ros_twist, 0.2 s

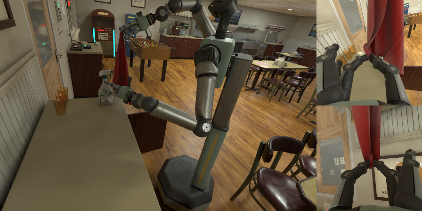R 553 274 1454, 75 47 -47, -52 85 2, 0, tips 0 -5 145, 23 89 140, 0 9 147, -23 78 145. L 515 392 1154, 88 -46 -11, -47 -84 -28, 0, tips 0 7 145, 23 -78 145, 0 -7 148, -23 -77 145. Camera -28 1111 1562, 31 -81 -49, -90 -41 11

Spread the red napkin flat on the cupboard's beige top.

right_twist: {linear: {x: -0.010, y: 0.010, z: 0.001}, angular: {x: 0.00, y: -0.04, z: 0.10}}
right_gripper: {position: 0.000}
right_thumb: {thumb_x: 0.000, thumb_y: 0.000, thumb_z: 0.000}
right_index: {index_x: 0.000, index_y: 0.000, index_z: 0.000}
right_middle: {middle_x: 0.000, middle_y: 0.000, middle_z: 0.000}
right_ring: {ring_x: 0.000, ring_y: 0.000, ring_z: 0.000}
left_twist: {linear: {x: 0.028, y: 0.097, z: 0.063}, angular: {x: 0.73, y: -0.07, z: -0.04}}
left_gripper: {position: 0.000}
left_thumb: {thumb_x: 0.000, thumb_y: 0.000, thumb_z: 0.000}
left_index: {index_x: 0.000, index_y: 0.000, index_z: 0.000}
left_middle: {middle_x: 0.000, middle_y: 0.000, middle_z: 0.000}
left_ring: {ring_x: 0.000, ring_y: 0.000, ring_z: 0.000}
